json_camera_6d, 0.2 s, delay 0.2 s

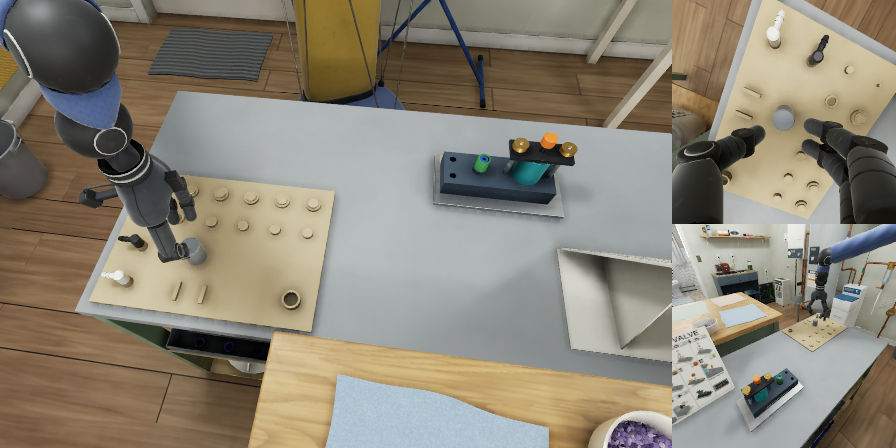R -268 13 680, 3 48 88, -22 -85 48, 49, tips 0 -36 177, 15 35 178, -15 35 178. Base. Camera 704, -2 -48 -88
{"arm": {"position": [-0.268, 0.013, 0.680], "rotation": [-0.974, 0.208, -0.085, -0.223, -0.851, 0.475], "gripper": 0.049, "thumb": [0.000, -0.036, 0.177], "index": [0.015, 0.035, 0.178], "middle": [-0.015, 0.035, 0.178]}, "base": [0.000, 0.000, 0.000]}

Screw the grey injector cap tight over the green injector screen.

{"arm": {"position": [-0.272, 0.022, 0.692], "rotation": [-0.975, 0.205, -0.089, -0.222, -0.849, 0.479], "gripper": 0.049, "thumb": [0.000, -0.036, 0.177], "index": [0.015, 0.035, 0.178], "middle": [-0.015, 0.035, 0.178]}, "base": [0.000, 0.000, 0.000]}
